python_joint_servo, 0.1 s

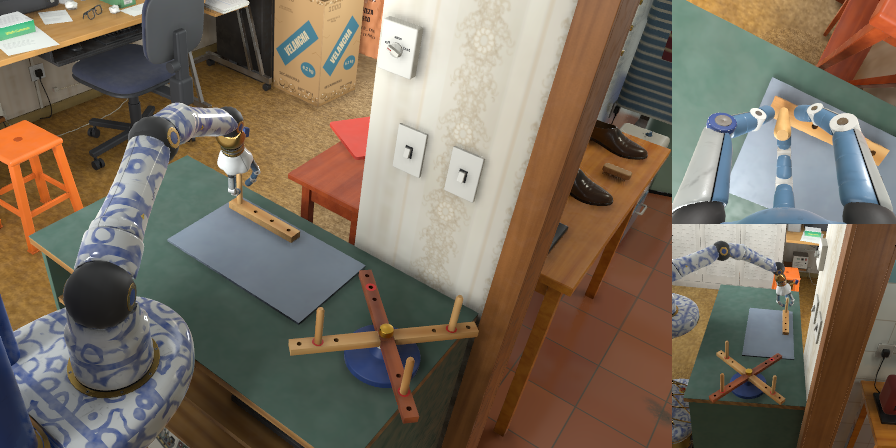R joints -35 67 -23 53 29 45 107, 698 308 93, 30 16 -94, -6 -98 -18, 27, tips 0 -21 146, 19 11 146, -19 11 147. Torso joints 579. Base. Camera -348 -728 1114, 65 44 -61, 61 -79 8
arm.servo_j([-0.615, 1.167, -0.396, 0.920, 0.509, 0.784, 1.861])
arm.gripper.move(0.027)
arm.move_thumb(0.000, -0.021, 0.146)
arm.move_index(0.019, 0.011, 0.146)
arm.move_middle(-0.019, 0.011, 0.147)
torso.move(0.579)
base.move(0.000, 0.000, 0.000)

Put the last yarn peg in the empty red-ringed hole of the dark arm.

arm.servo_j([-0.615, 1.165, -0.396, 0.923, 0.509, 0.783, 1.860])
arm.gripper.move(0.025)
arm.move_thumb(0.000, -0.019, 0.146)
arm.move_index(0.017, 0.010, 0.146)
arm.move_middle(-0.017, 0.009, 0.147)
